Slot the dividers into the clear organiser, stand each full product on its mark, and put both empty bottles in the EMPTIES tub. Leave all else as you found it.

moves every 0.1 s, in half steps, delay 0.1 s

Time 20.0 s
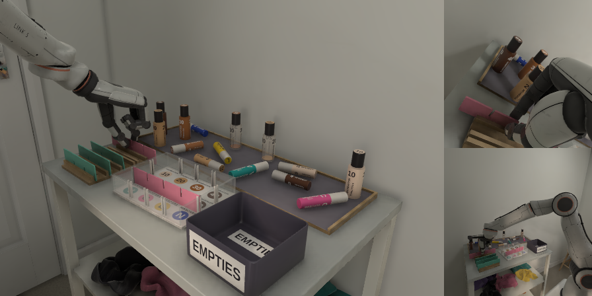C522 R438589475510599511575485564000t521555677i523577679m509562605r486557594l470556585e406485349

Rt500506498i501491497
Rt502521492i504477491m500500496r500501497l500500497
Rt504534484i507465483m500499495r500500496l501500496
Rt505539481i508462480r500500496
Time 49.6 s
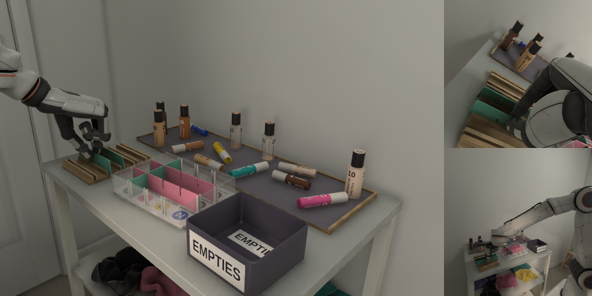C522 R420589452510599510575486565000t522559676i524575678m509562592r486559581l469559574e402479330

R501472498r500502498l500501498
R501458498
R509454495499506502500
R523462486500518500500
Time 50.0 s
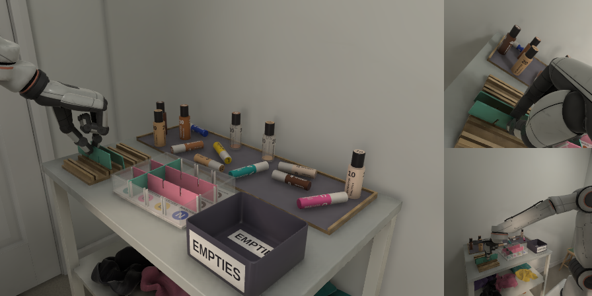C522 R420582452510599511575486564000t521559676i524575678m509563590r486560580l469560572e402478327

R534474479498528499500
R539482477498532499500
R542486476498534499500
R545488475498536499500
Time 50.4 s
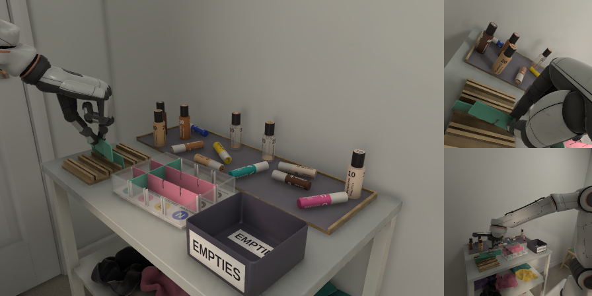C522 R427577448512599508587486548000t521559676i524575678m509563590r486561580l469560572e402479328

R547488474498538499500
R545490473496536499500
R545490475496536499500
R545490475496536499500
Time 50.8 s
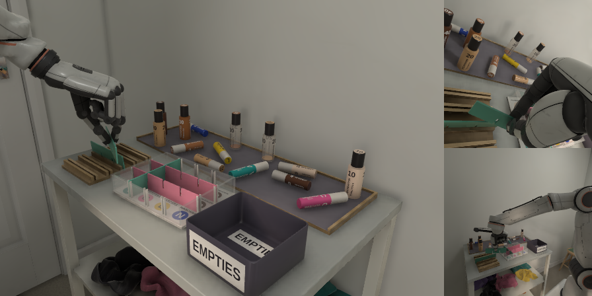C522 R437574443513599503596487523000t521559676i524575678m509563590r486561580l469560572e403479331

R546490476496536499500
R547488474497536497500
R547488474496536499500
R545488473498536499500
